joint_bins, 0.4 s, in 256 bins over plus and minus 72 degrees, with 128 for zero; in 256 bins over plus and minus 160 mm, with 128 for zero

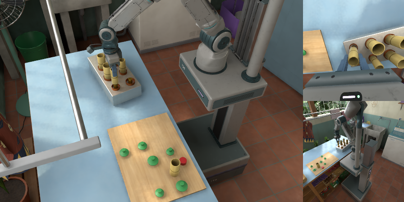R joints -9 30 -23 109 16 45 -23, 531 -74 984, -1 1 -100, 0 -100 -1, 32. Torso joints 567. Base. Camera 712 947 1896, -23 -63 -74, -94 34 0

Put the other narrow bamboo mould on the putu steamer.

130 132 130 129 130 123 126 0 128 128 128 128
